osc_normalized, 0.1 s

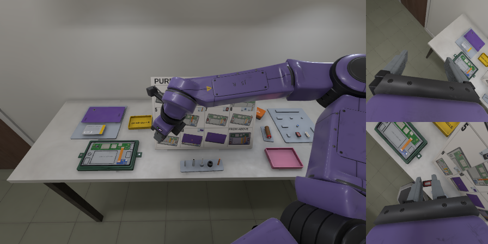R 476 -125 174, 34 21 -92, 53 -85 0, 25. L 460 410 353, 62 16 -77, 24 -97 0, 94. Base. Head -26 46. Camera 123 -35 600, 63 -30 -72, -43 -90 0

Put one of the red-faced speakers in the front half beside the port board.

[0.053, 0.089, -0.033, 0.000, 0.001, 0.113, 0.55, 0.000, 0.000, 0.000, 0.000, 0.000, 0.000, -1.00, 0.000, 0.000, 0.000, 0.000, 0.000]
